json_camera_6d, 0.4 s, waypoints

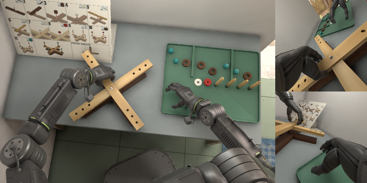R 134 26 1096, -49 19 85, -32 -95 3, 57, tips 12 4 105, 17 73 105, 3 74 105, -11 74 102, -23 76 91. L -125 -41 1091, 2 26 96, -82 55 -13, 30, tips 13 -17 105, 17 -60 105, 3 -60 105, -10 -60 102, -23 -54 92. Base. Camera 1130, 0 -25 -97
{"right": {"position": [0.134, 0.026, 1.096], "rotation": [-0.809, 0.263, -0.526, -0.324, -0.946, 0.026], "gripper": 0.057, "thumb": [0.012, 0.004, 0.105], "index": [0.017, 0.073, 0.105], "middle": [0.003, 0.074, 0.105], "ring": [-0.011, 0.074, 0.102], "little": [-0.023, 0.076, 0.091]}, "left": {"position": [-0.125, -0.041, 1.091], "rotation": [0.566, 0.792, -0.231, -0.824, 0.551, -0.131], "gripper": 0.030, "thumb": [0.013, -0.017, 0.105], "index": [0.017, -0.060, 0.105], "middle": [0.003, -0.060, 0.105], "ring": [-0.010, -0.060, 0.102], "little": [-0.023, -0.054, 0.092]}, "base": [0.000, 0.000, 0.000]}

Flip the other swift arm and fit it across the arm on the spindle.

{"right": {"position": [0.134, 0.026, 1.096], "rotation": [-0.809, 0.263, -0.526, -0.324, -0.946, 0.026], "gripper": 0.057, "thumb": [0.012, 0.005, 0.105], "index": [0.017, 0.073, 0.105], "middle": [0.003, 0.074, 0.105], "ring": [-0.011, 0.074, 0.102], "little": [-0.023, 0.076, 0.092]}, "left": {"position": [-0.124, -0.038, 1.099], "rotation": [0.565, 0.791, -0.233, -0.824, 0.551, -0.131], "gripper": 0.015, "thumb": [0.014, -0.047, 0.094], "index": [0.017, -0.043, 0.100], "middle": [0.004, -0.049, 0.101], "ring": [-0.010, -0.056, 0.101], "little": [-0.023, -0.055, 0.092]}, "base": [0.000, 0.000, 0.000]}
